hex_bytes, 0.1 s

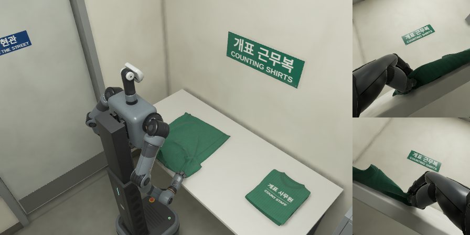R -26 1639 1275, 38 53 76, 38 -84 39, 0, tips 16 45 121, 24 56 125, 6 56 125, -13 50 121. L -289 1638 1581, 80 53 28, -44 84 -32, 0, tips 18 -40 122, 24 -57 125, 6 -55 125, -13 -49 121. Base. Camera 1668, -2 65 76, 100 4 0

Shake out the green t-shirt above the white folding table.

800800800800800800FF4800800800800800800800800800800800800800800800800800800FFF800800800800800800800800800800800800800800800
